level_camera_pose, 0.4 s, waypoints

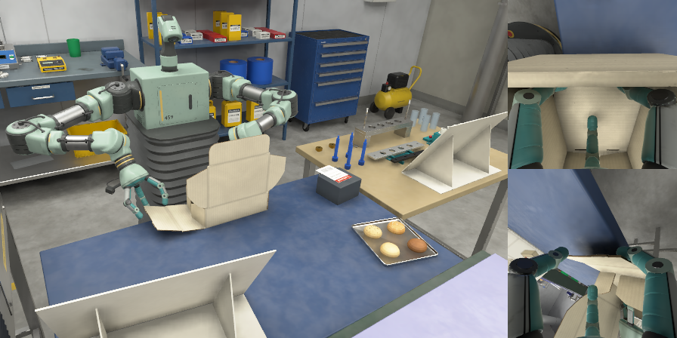R -294 705 1027, 52 75 -40, 53 9 84, 81, tips 0 -48 147, 43 24 146, -41 24 146. L -18 746 1170, -1 100 1, 86 1 -51, 80, tips 0 48 146, 42 -24 147, -42 -24 147. Base. Camera 764, 2 47 88, 100 -4 0
R427676507552575460553509584081t500500500i500500500m500500500 L495687542499600501586501449080t500500500i500500500m500500500 B500500500

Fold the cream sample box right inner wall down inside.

R430663506534580450579505562080i499500500 L495689543500600500587500450083i495498500m494497500
